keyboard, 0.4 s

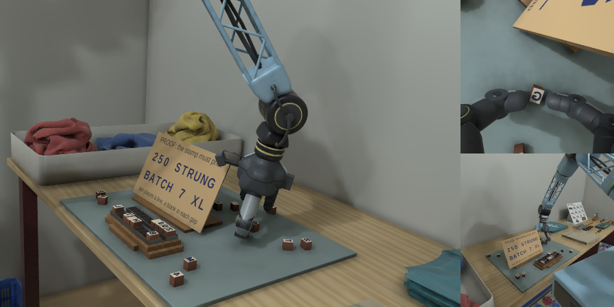R 64 412 982, -18 97 13, 23 -9 97, 21, tips 0 -24 158, 30 125 157, 0 21 160, -30 121 161. Base. Camera 443, 2 25 97, 100 -8 0

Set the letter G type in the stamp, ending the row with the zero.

> f2 x8 thumb 0 4 0 middle 0 -5 0
